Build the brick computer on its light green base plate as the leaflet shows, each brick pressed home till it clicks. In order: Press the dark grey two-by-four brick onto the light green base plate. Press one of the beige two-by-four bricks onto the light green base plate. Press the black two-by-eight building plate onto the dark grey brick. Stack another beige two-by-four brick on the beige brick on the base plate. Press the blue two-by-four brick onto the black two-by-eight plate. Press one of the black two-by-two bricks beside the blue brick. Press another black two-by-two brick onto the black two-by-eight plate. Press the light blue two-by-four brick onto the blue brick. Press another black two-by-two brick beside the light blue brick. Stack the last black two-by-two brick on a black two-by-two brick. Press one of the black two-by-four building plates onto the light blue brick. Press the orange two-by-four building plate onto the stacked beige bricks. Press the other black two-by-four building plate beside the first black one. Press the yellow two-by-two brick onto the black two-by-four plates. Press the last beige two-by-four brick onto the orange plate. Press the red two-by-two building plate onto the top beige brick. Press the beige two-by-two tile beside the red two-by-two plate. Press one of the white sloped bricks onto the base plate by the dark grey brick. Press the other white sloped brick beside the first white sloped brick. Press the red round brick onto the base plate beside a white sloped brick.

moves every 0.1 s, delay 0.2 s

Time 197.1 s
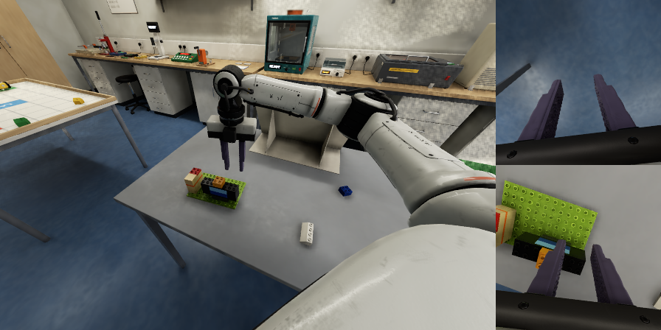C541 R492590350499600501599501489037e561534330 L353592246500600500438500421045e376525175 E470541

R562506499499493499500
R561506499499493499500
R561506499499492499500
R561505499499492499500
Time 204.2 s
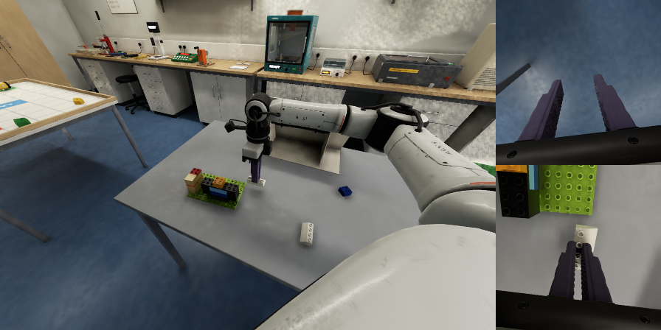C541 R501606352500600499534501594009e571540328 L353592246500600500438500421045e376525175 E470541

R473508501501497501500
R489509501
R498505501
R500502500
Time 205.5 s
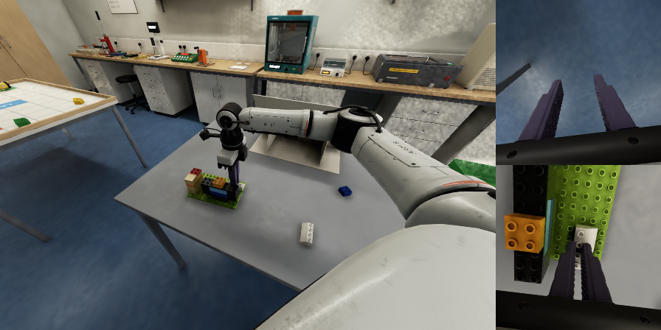C541 R488613353500600500530500595009e560542329 L353592246500600500438500421045e376525175 E470541

R500520500
R500521500
hold
hold
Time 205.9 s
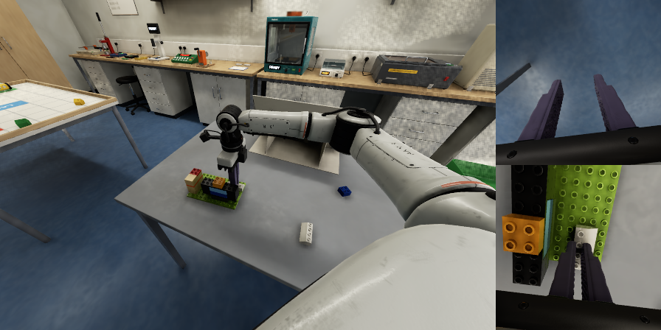C541 R488614354499600500530500595009e559543330 L353592247500600500438500421045e375526176 E470541

R500510500
R500502500
R500500500500499500500
R500499500
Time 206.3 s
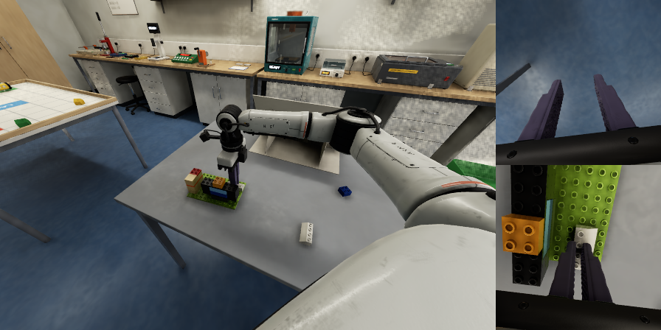C541 R488613353500600500530500595009e559543329 L353592246500600500438500421045e376525175 E470541

hold
R500499500500500500500
R500499500500500500533 L500500500500500500485
hold
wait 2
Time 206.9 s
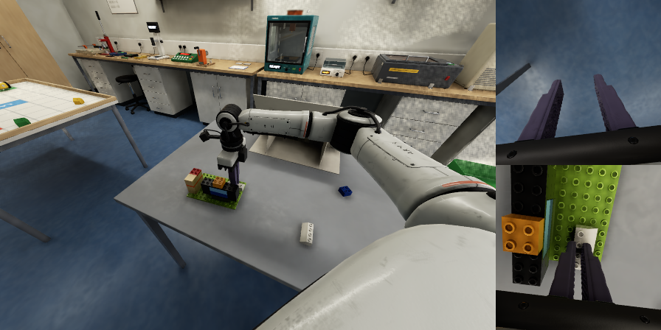C541 R488613353500600500530500596009e559543329 L353592246500600500438500421045e376525175 E470541

hold
R500501500
R500500500 L501501501
R500493500 L508501505500501500500
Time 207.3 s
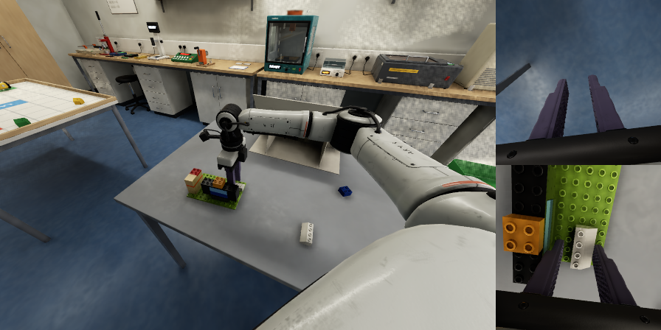C541 R488613353500600500530500596042e559543329 L353592246500600500438500421030e376525175 E470541

R500484500 L517503511500502500500
R500470498 L530505520500504500500
R500458494 L542507528500505500500
R501455488 L549507533500506500500
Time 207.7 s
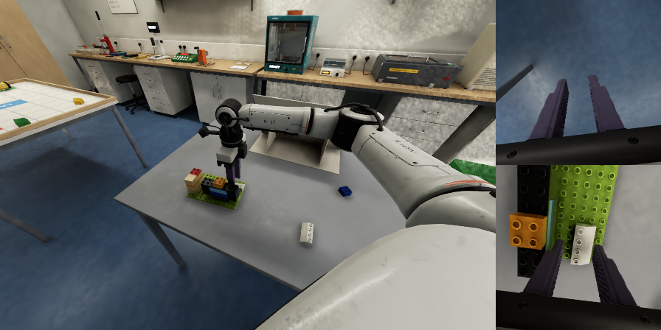C541 R488606352500600500530500596042e560540329 L361593251500600500436500423030e375525178 E470541

R502460481 L552508534500506500500e498491532
R501473481 L553508534501506499500e500490536
R501486486 L553509534501506499500e503490542
R500495492 L552509534500506499500
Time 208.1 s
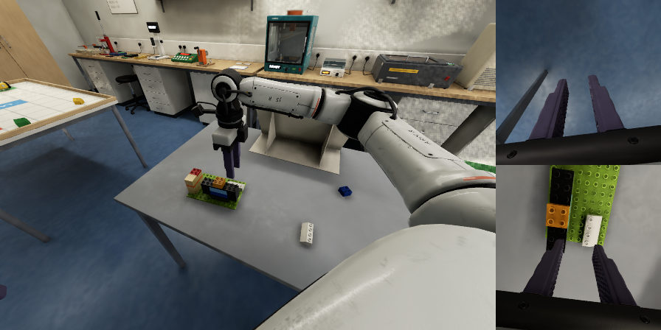C541 R488589346499600501530499596042e561533330 L383597266500600500429500430030e374521193 E470541

L552508535500507499500
R500500500 L552508535501507499500
L552508534501506500500
L552508534501506500500e521499551
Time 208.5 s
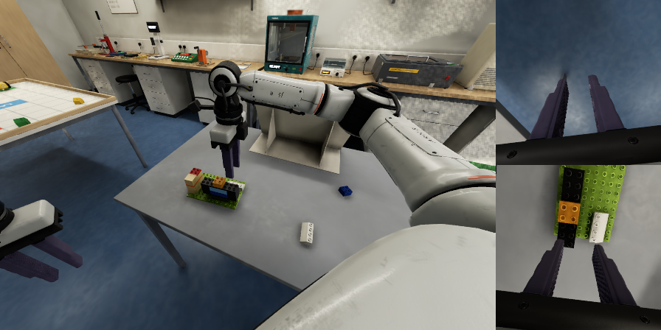C541 R489587344500600500530500596042e561532329 L407600282500600499422499437030e378518214 E470541

L552508534501506499500e525499549
L551508535501506499500
L551508534501506500500
L550508533501506500500
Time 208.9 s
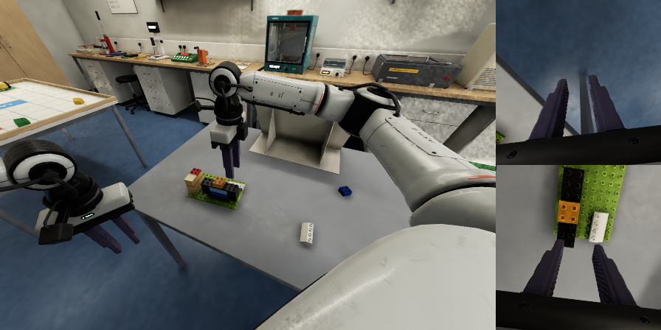C541 R489587344500600500530500596042e561532330 L427604295500600500417500444030e386518232 E470541

L546507531501506499500
L534505523501505499500
L521504514
L509501507501501500500
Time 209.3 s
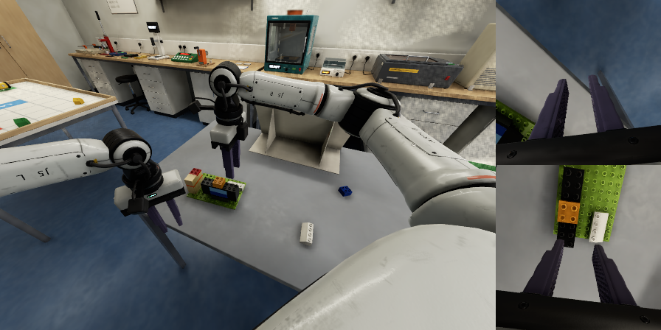C541 R489587344500600500530500596042e561532329 L448607309500600499413500452030e401521251 E470541

hold
hold
hold
hold
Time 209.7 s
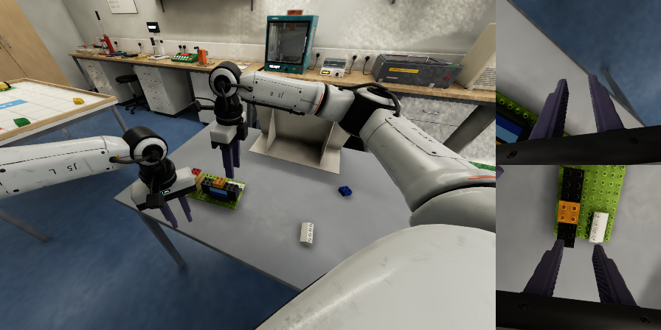C541 R489587344500600500530500596042e562532330 L452608312500600500412500453030e406523255 E470541

B500500499
B499500494
B498500485
B497500474
R501500500 L501500500 B496500464
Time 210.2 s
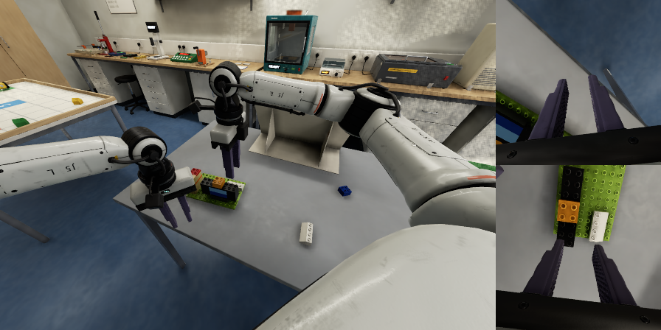C541 R489587344500600500530500596042e563532329 L452608312500600500412500453030e407523255 E470541

B494500454
R501500500 L501500500 B493500446
L501500500 B492501439
B492501433
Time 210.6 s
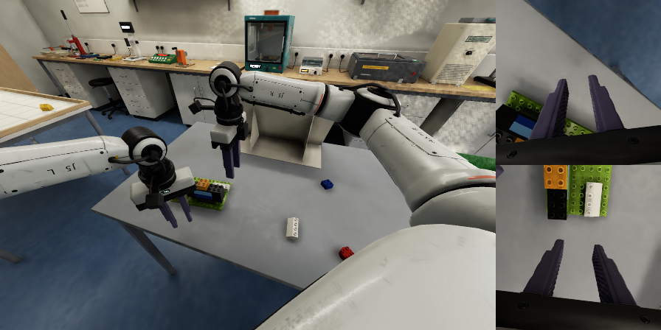C541 R489587344500600500530500596042e562532329 L452608312500600500412500453030e406523255 E470541

B491501428
R501500500 L501500501 B491500425
B491500424
B491501424
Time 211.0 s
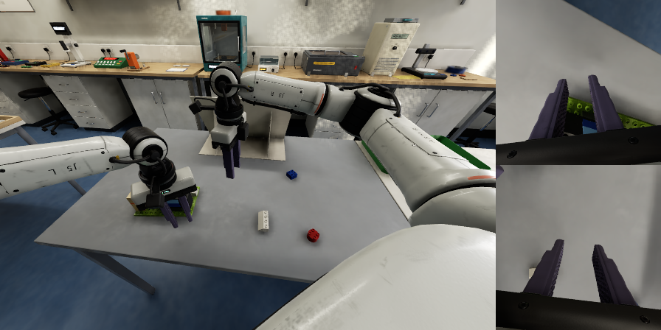C541 R489587344500600500530500596042e562532329 L452608312500600500412500453030e406523255 E470541

B490501425
B491501428
B492500433
L499500500 B493500439
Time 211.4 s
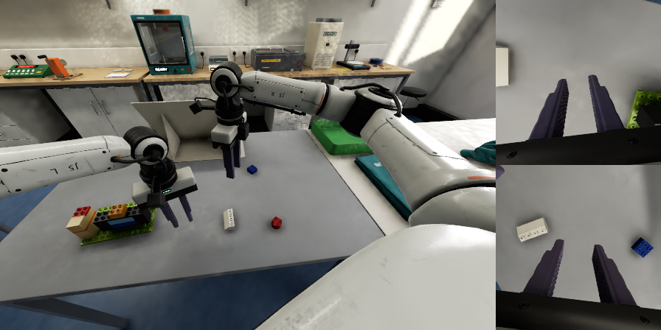C541 R489587344500600500530500596042e562532329 L453608312500600500412500453030e407523255 E470541

B493500446
B494501454
R499499500 B495501463
B497500473
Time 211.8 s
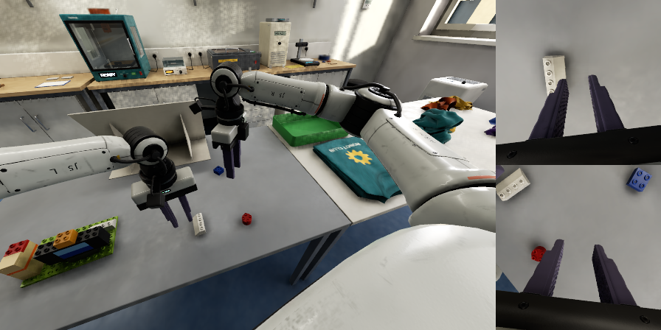C541 R489587344500600500530500596042e562532329 L452608312500600500412500453030e406523255 E470541

R499500500 L499500499 B498500484
R499501500
hold
R499500500
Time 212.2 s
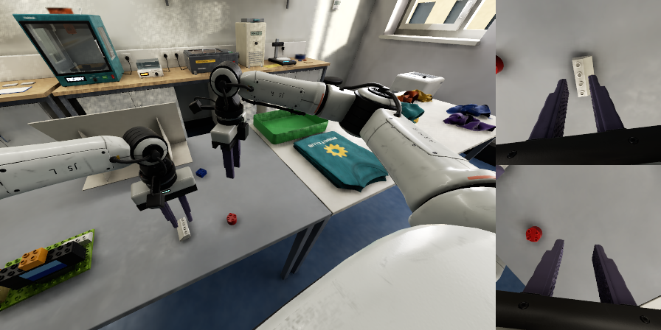C541 R489587344500600500530500596042e561532329 L452608312500600500412500453030e406523255 E470541

hold
L500500500
hold
hold
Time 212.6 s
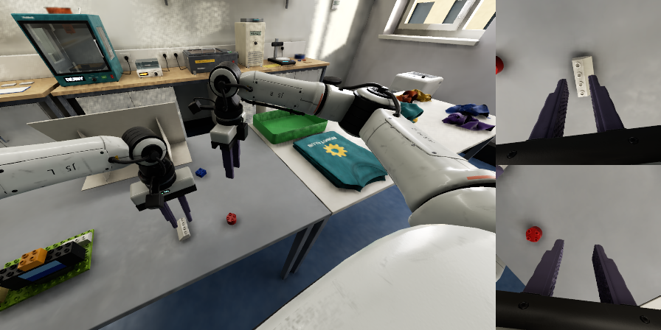C541 R489587344500600500530500596042e561532330 L452608312500600500412500453030e406523255 E470541

hold
E510500
E533500
E560500
E575500
E568500
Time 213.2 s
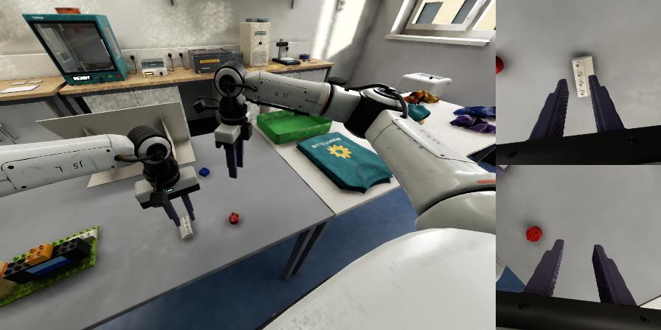C541 R494587344500600500534500594042e566532327 L456608314500600500410500457030e407523259 E473541

E543500
hold
hold
hold
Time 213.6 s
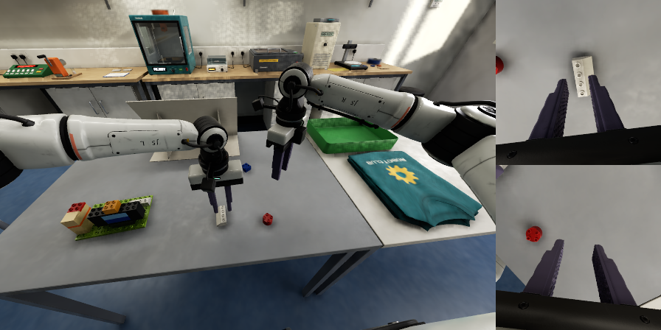C541 R527587341500600500559500581042e592532304 L482608323500600500401500484030e420523284 E489541

hold
hold
hold
R507499501500500500503 L499504500
R516498502 L498509501
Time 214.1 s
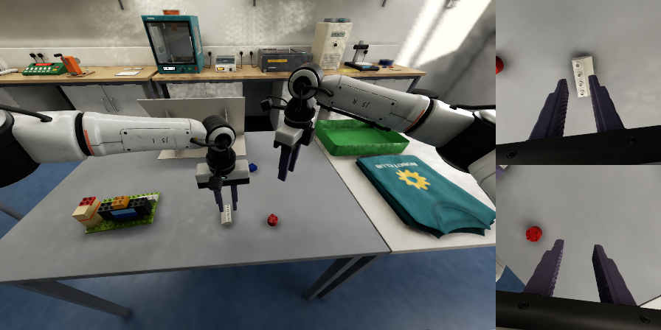C541 R530587340500600500561500579042e594532302 L485608323500600500401500487030e422523286 E491541

R529497505 L498512501
R541496507 L500511500
R548495508 L500507500
R550495507
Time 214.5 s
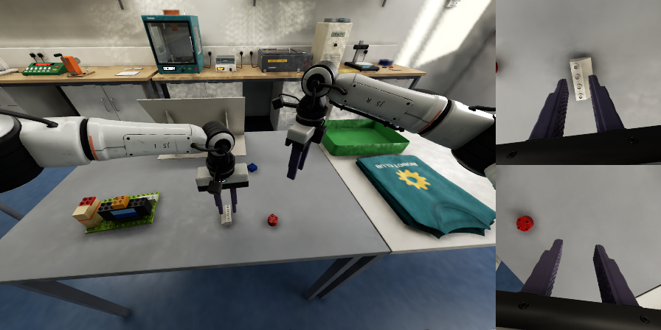C541 R543586342500600500561500579045e602532298 L484612323500600500401500487030e422525286 E491541

R545498506
R536502506 L500500500
R521506504
R508508501
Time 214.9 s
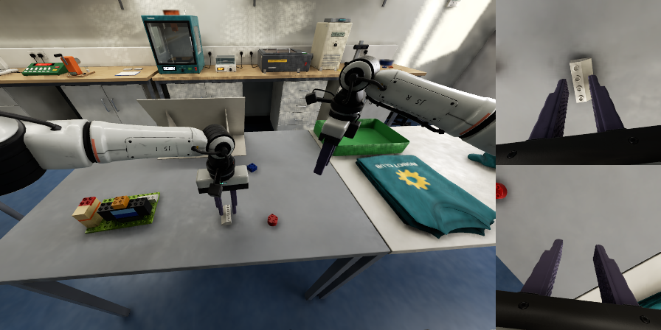C541 R560585345499600500561500579045e610532292 L484613323500600500401500487030e422525286 E491541

R502505500
hold
hold
hold
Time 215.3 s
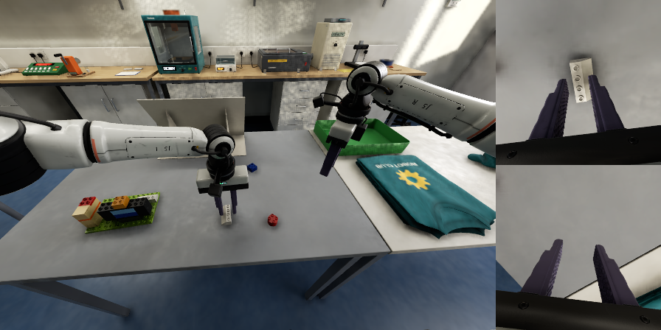C541 R564587346500600500561500579045e612533290 L484613323500600500401500487030e422525286 E491541

L500503500
L500506500
hold
L500501501
L500500501500499500500
hold
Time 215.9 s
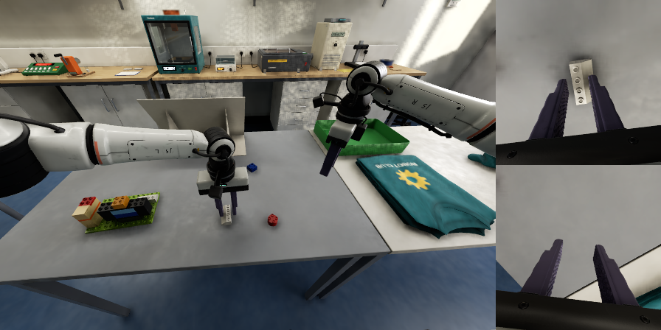C541 R564587346500600500561500579045e612533290 L484614323500600500401500487030e422526286 E491541

hold
L500500500500500500470
hold
hold
hold
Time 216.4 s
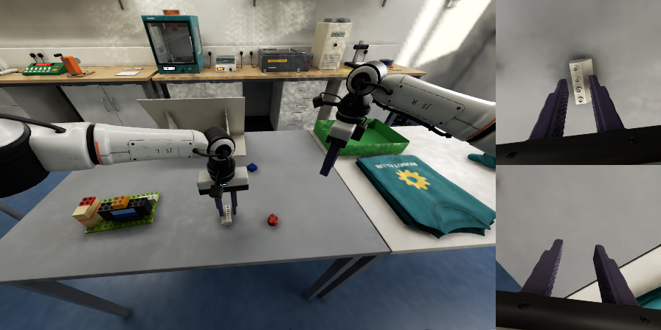C541 R564587346500600500561500579045e612533290 L484615324500600500401500486030e422526286 E491541

hold
hold
L500498500
L497492500500502500500
L491484501500505500500
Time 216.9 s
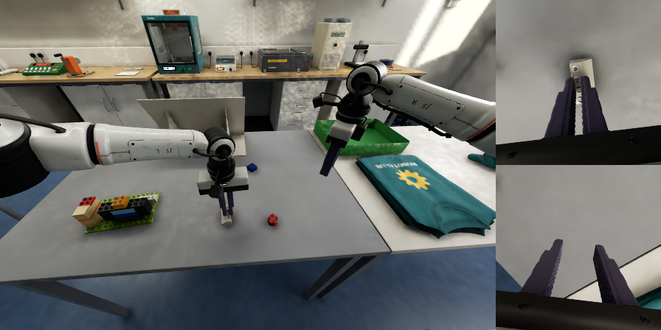C541 R564587346500600500561500579045e612533290 L484614324500600500401500486009e422526286 E491541

L476477503500512500500
L460474505500520501500
L448476506499525500500
L443480506499527500500
